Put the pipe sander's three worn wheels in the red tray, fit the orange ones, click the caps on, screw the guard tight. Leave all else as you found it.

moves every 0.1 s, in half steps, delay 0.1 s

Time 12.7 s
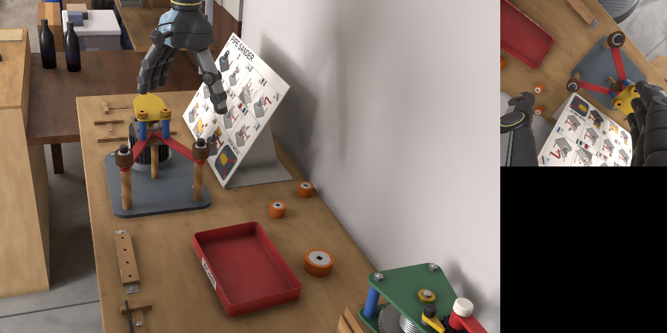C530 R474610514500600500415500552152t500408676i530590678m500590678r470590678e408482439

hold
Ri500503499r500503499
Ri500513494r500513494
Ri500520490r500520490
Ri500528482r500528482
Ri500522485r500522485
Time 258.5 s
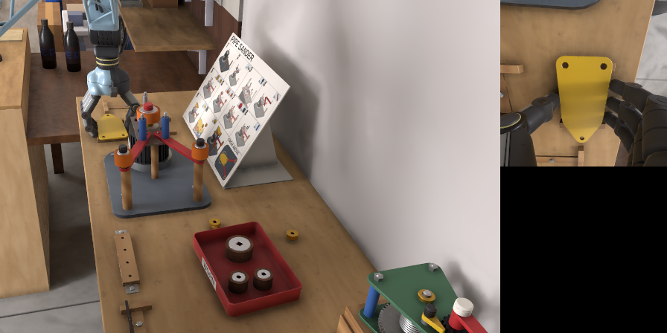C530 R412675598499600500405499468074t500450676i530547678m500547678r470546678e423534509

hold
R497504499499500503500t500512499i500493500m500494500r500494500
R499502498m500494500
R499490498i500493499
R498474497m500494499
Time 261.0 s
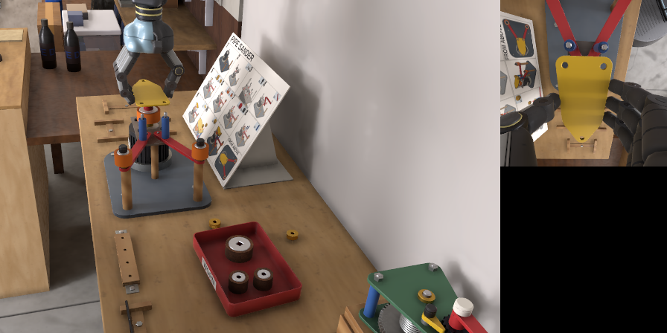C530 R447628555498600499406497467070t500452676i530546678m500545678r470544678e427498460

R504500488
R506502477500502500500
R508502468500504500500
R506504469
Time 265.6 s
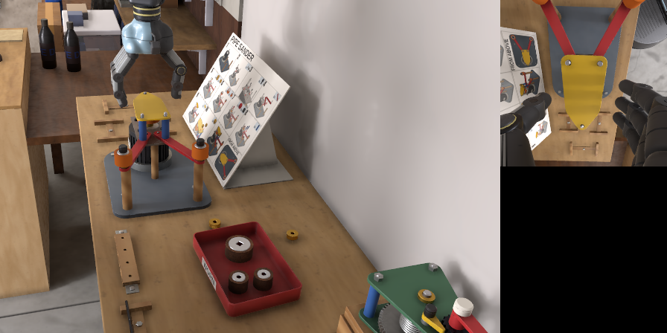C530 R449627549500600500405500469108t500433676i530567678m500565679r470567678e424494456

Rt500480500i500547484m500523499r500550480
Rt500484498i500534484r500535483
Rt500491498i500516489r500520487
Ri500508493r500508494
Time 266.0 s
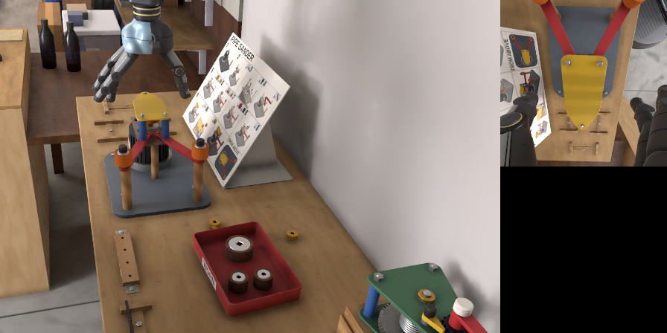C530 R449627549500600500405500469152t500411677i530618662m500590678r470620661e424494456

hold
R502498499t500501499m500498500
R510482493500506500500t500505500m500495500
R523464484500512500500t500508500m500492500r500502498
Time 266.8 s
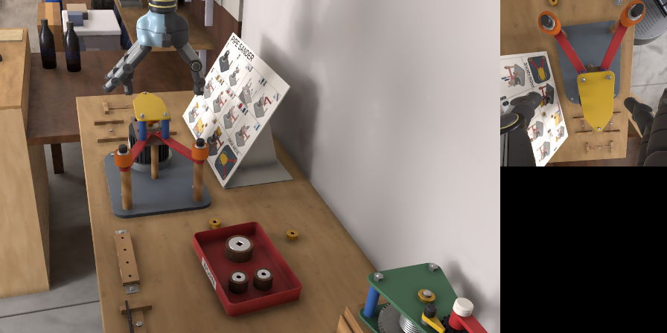C530 R461619540500600500401501486133t500420677i530622659m500577679r470622660e422491450

R607512426500544500500t500506499m500489499
R604518426500546500500t500506500m500490500
R606524425500550500500t500507500m500489501
R604530426499552498500t500508500m500489501
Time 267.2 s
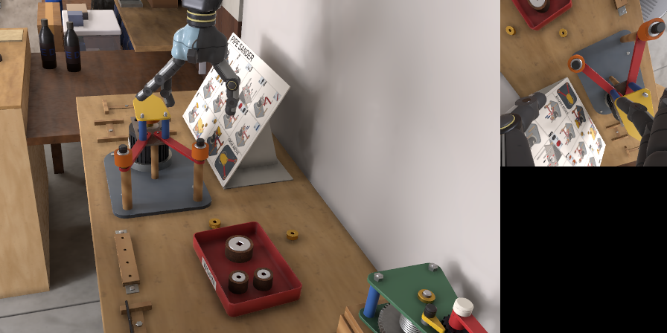C530 R483622525499600501402499518113t500428676i530622659m500564678r470622660e427492444

R604536429499552498500t500509500m500488500
R600542431499552498500t500509500m500489500
R599546429499552498500t500509500m500489500
R598552430499552498500t500509500m500489500
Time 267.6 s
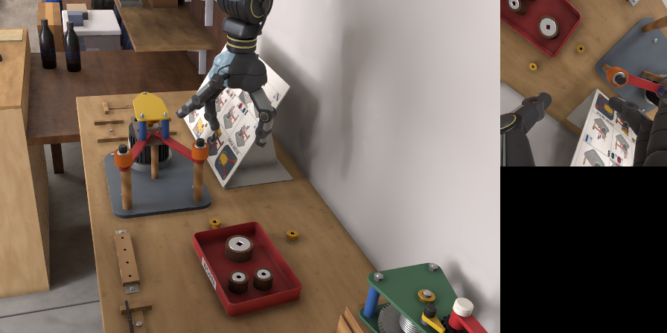C530 R505630510499600500415499553090t500437676i530622659m500550678r470622660e435497442

R594558432499550498500t500509500m500488500
R590566437499548498500t500509500m500488500
R585576441501544497500t500509500m500495500
R579584445501542497500t500510500m500495500
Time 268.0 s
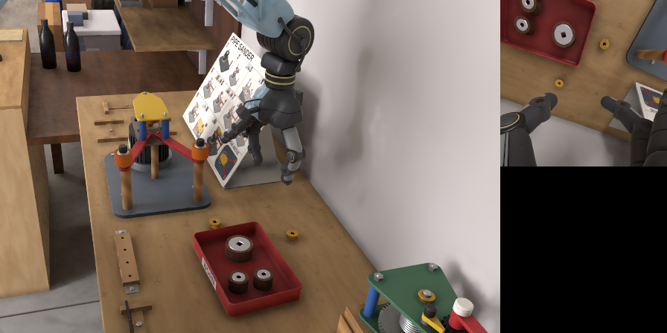C530 R524642497499600500440500580067t500446676i530622659m500537678r470622660e446506442

R566594454499538498500t500511500m500497500
R550598467499532498500t500512500
R528586481501524497500t500512500
R513564491501516497500t500502500i500502498m500494499r500502498
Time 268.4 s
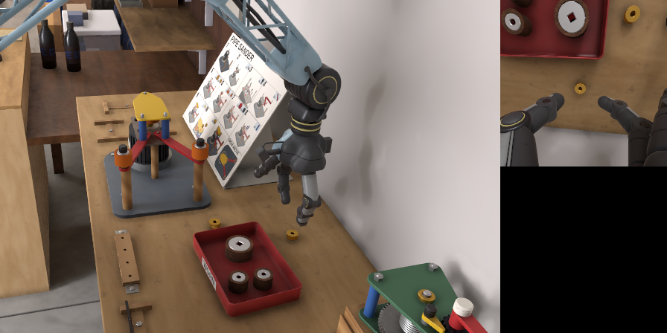C530 R537662488499600500463500593052t500458676i530622659m500534678r470622660e458519443

R501532497t500501500m500499500r500503497
R498512501t500502500
Rt500504499i500504496m500502500r500505496
Rt500504500i500504496
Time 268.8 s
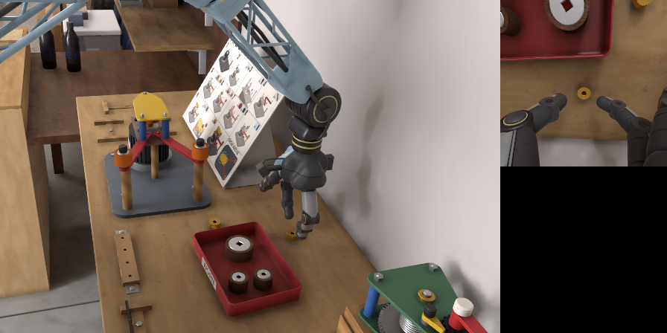C530 R538668487500600500467500595047t500461676i530622660m500532678r470621660e461524444

Rm500501500r500503497
Ri500504496
R498504501t500503500i500503497m500496500
R499516503t500505500m500495500
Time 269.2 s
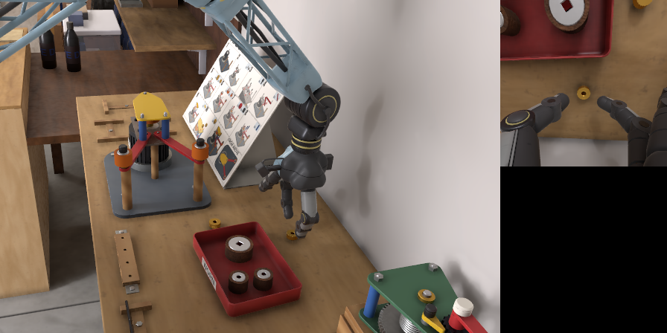C530 R538668487500600500467500594045t500465676i530622660m500532678r470625657e461524444

R501526502t500506500m500495500
R501530502t500505500m500495500
R500530500t500505500m500495500
R500528500t500505500m500495500
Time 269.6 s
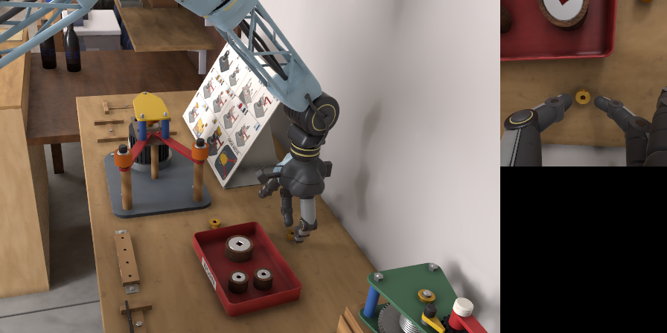C530 R538673488500600500467500594033t500470676i530621660m500527678r470625657e463526445

R499522498t500505500m500495500
Rt500505500m500495500
Rt500505500m500495500
R498510501t500505500m500495500
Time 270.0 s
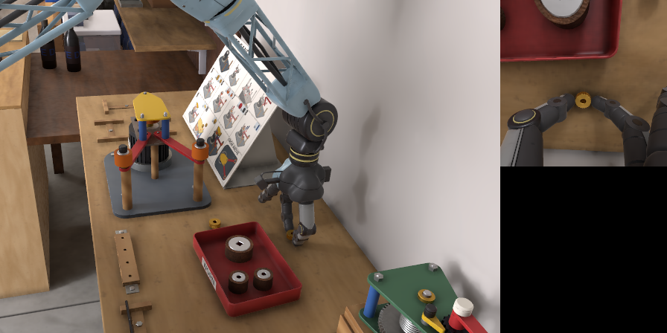C530 R538675488500600500467500594025t500474676i530621660m500522678r470625657e464528446

Rt500501500m500499500
Rt500507498i500502498m500490497r500497503
R498504501t500514495i500499501m500481492r500493506
R498492501501498502500t500519493i500495504m500474489
R497468502503490501500i500493506m500476489r500492506
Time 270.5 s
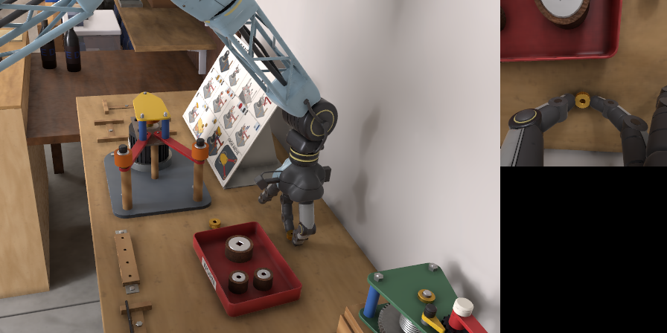C530 R538675488500600500467500594021t500475676i530619662m500519678r470621660e464528446

R495436503502480499500i500492506m500475489r500492506
R484410508500466500500i500493505r500492506
R472394519500450500500i500495503r500492505
R457388529501438502500r500492505
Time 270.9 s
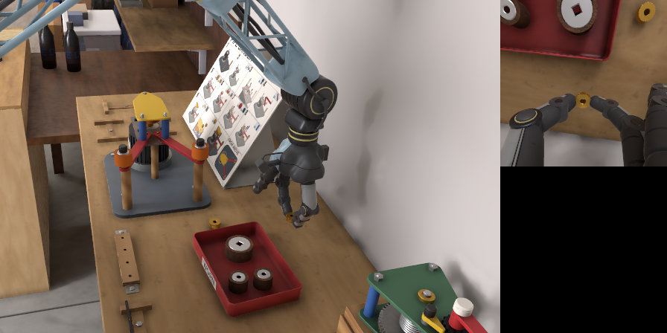C530 R536662489501600500450500587020t500476676i530608670m500519678r470612667e460521443

R442390536499432503500i500501499r500492505
R430400547498428501500r500492505
R420410553498424501500r500492504e451448477
R412420556499420503500e454456478
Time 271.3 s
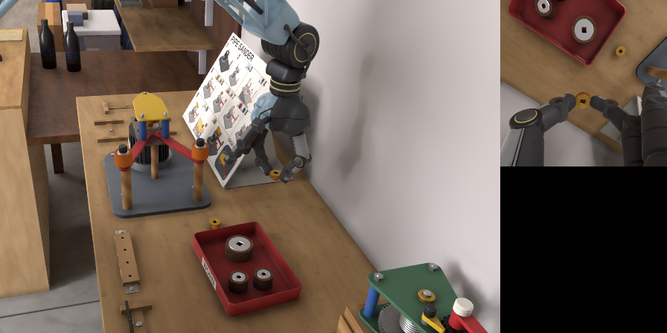C530 R523640497501600500415501552020t500476676i530603673m500519678r470602673e449508437

R409430558499418503500
R403438564501416502500r500496502
R400444566501416502500
R397452566499418503500
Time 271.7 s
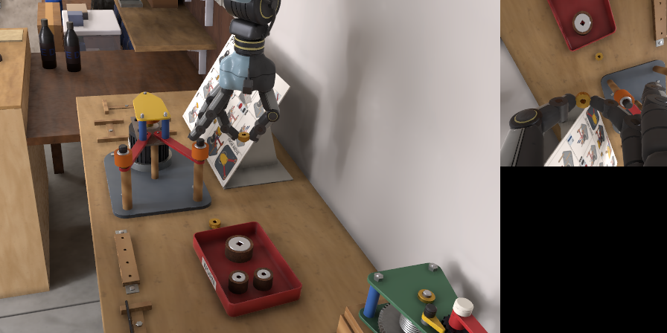C530 R504626509501600500400501495020t500476676i530603673m500519678r470597676e439499434

R397462569499420503500
R393468571499424503500
R392474569501428502500
R394484568501434502500
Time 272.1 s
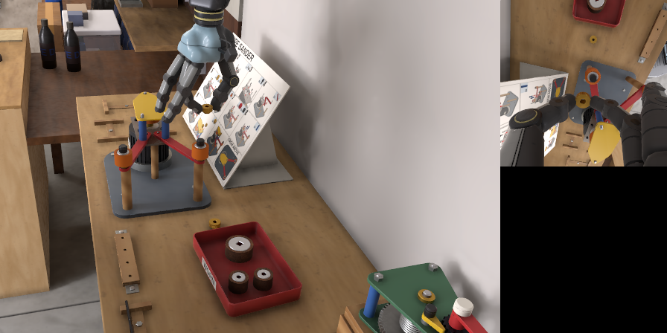C530 R482618523500600500418500442020t500476676i530603673m500519678r470595677e432494434

R397496566501442502500
R413510558501454502500
R440524540501468502500
R468524521501482502500
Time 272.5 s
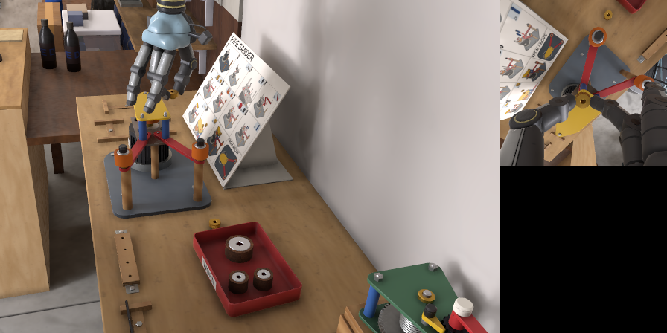C530 R463618535501600500446501416020t500476676i530603673m500519678r470595677e430493439

R488514508
R496502501500498500500
hold
hold
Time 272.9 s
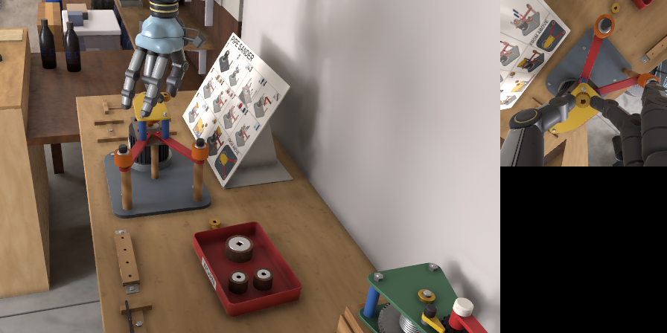C530 R460621537500600500451501413020t500476676i530603673m500519678r470595677e431495441

R500514500
R497526499
R497534499
R498530501
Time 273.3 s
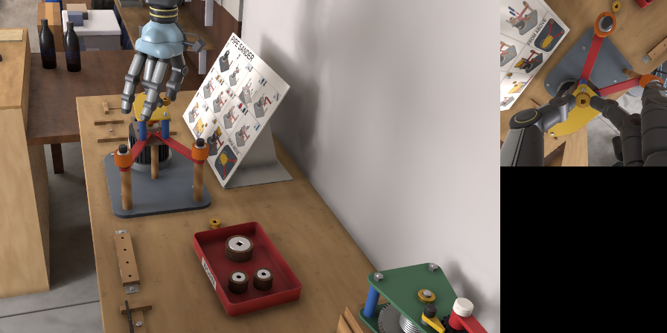C530 R460624537500600500451500413020t500476676i530603673m500519678r470595677e432495441

R500522500
R500516500
R500512500
R500512500
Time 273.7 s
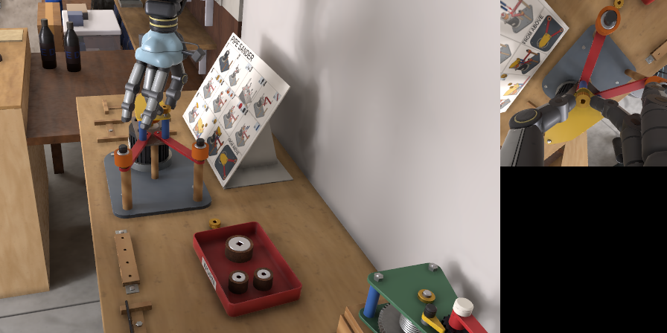C530 R460629537500600500451500413020t500476676i530603673m500519678r470595677e434497443

hold
hold
R498504501500524500500
R500504500500550500500
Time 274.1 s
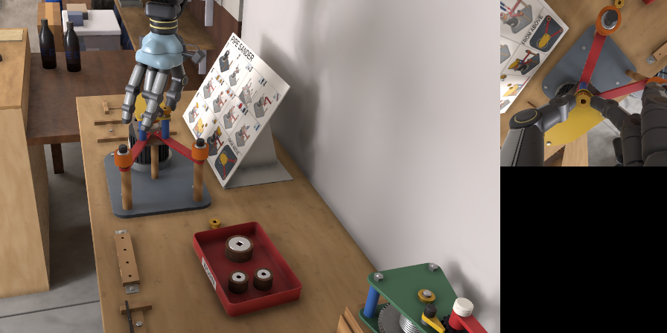C530 R460630537500600500450501413020t500477675i530603673m500519677r470595677e435498443

R498504501500574500500
R499504498500590500500
R499504498500598500500
R499504498500600500500
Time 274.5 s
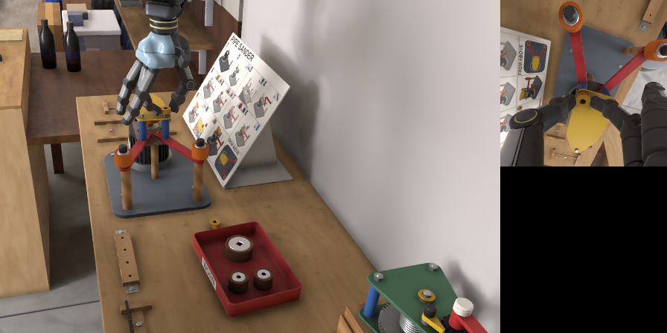C530 R460630537500600501412501453020t500476676i530603673m500519677r470595677e429495447

R499504498500600500500
R498504497500600500500
R498504497498600501500
R498504497498600501500
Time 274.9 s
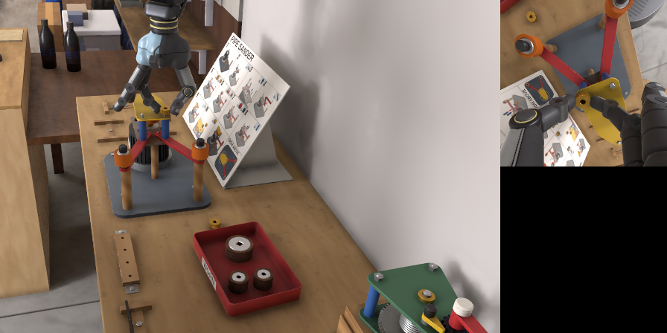C530 R460630538500600501402500521020t500476676i530603673m500519677r470595677e422492452

R498504497500600500500
R496504498500600500500
R495504496500598500500
R495504496498598501500
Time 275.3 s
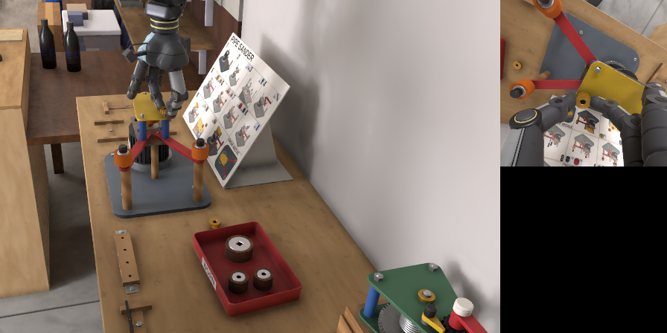C530 R460630538500600501440499580020t500476676i530603673m500519677r470595677e416490457

R495504496498596501500
R495504496498596501500
R493502497500596500500e479496516
R493502497500596500500
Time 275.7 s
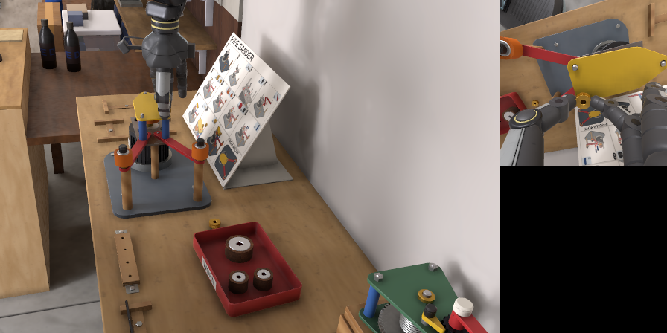C530 R460630537500600501505499600020t500477675i530603673m500520677r470595677e411490461

R493502497500596500500
R494502499500596500500
R494502499500596500500
R494502499500596500500
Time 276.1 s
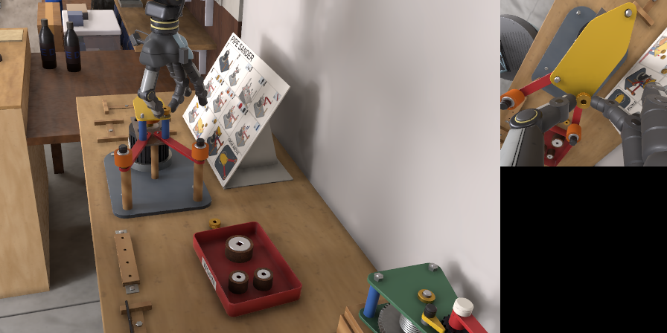C530 R460630537501600501567499574020t500477675i530603673m500520677r470595677e406489464

R494502502498596501500
R494502502500596500500
R496502501500596500500
R496502501500596500500
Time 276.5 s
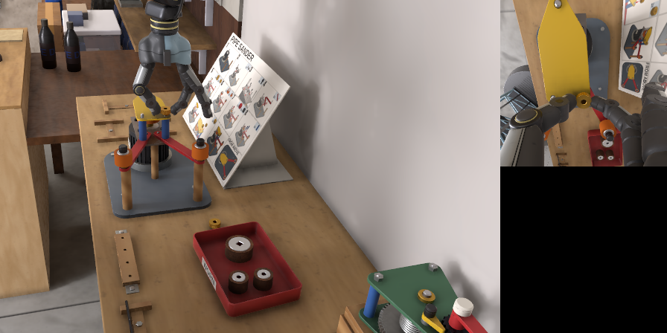C530 R460630537501600500599499515020t500477675i530603673m500520678r470595677e401489468

R497502502500596500500
R497502502500596500500
R497502502500596500500
R497502502500596500500
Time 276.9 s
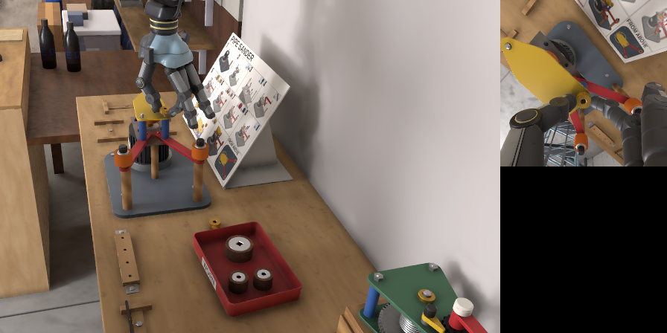C530 R460630537500600500586500449020t500477675i530603673m500520678r470595677e396489472

R498502501502596499500
R498500501502596499500
R498500501500598500500e481504518
R498502501500600500500
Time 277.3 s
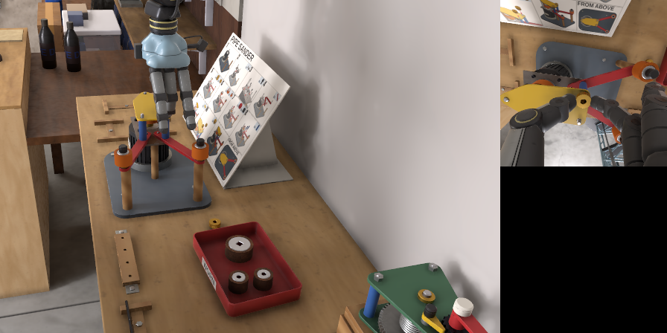C530 R460630537500600500534500406020t500477675i530603673m500520678r470595677e391490477

R500500500500598500500
R500500500502598499500
R500500500502598499500
R499500498500600500500
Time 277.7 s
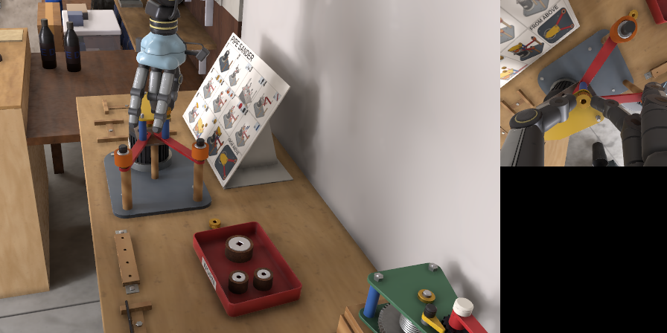C530 R460630537500600500464501407020t500477675i530603673m500520678r470595677e387491481

R499500498500592500500
R501500497500566500500e468514531
R501500497500542500500e455524544
R501500497500532500500e440536562
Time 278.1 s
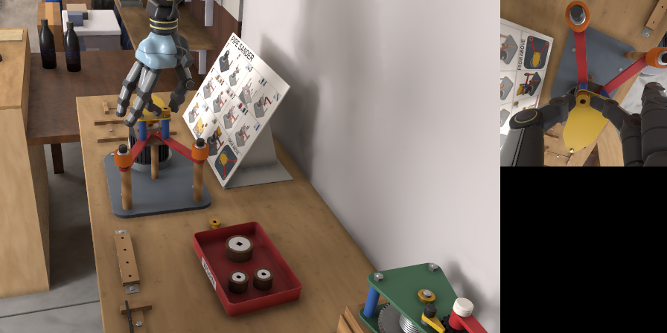C530 R460630537500600501419500441020t500476676i530603673m500519677r470595677e380494487

R499498498499524498500e444534554
hold
hold
hold
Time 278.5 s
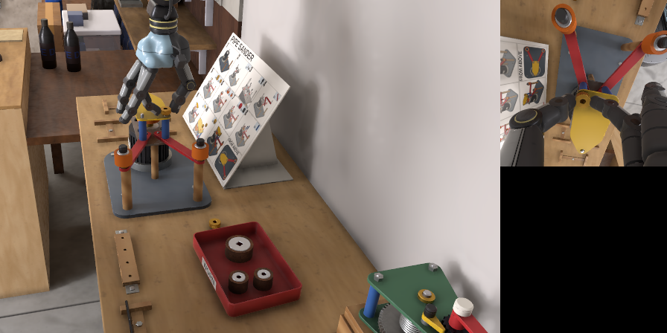C530 R460630537500600500412500453020t500476676i530603673m500519677r470595677e371499496

R501500497500502500500t500509497i500503498m500487495e491508511
R501500497500506500500t500500501i500501500m500499500e482514519
Rt500499500m500501500e486510514
hold
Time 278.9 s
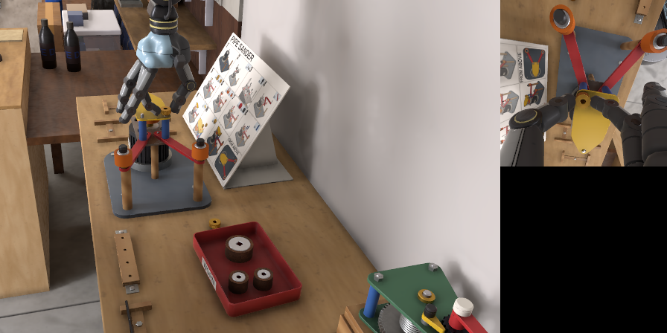C530 R460630538500600500411500455022t500475676i530602674m500520678r470595677e369501498

R501500497500500500500t500500499m500501500
R499500498500496500500t500499499r500502499
R500500500500476500500t500496500i500503498m500506500r500506497e498502501
R500500500500452500500t500496500m500505500
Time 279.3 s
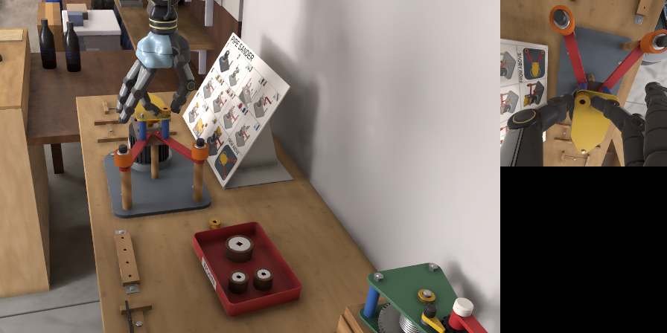C530 R460630537500600500412500453025t500473676i530603673m500521678r470595676e369501499

R500500500498428501500r500504498
R502498499498410501500t500499500i500511493r500513492
R502498499500402500500i500513490m500501500r500516490
R500500500500400500500i500512491r500516490
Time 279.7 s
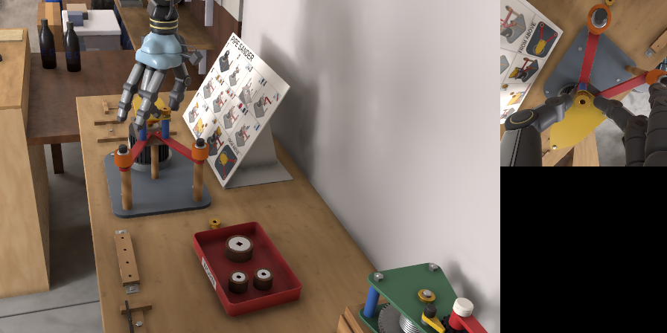C530 R460630537500600500449500414033t500470676i530610669m500526678r470605671e372499495

R497500499500402500500i500511491r500513491
R500500500500402500500r500510492
R500500500500402500500i500505496r500507494
R500498500501400502500i500503498
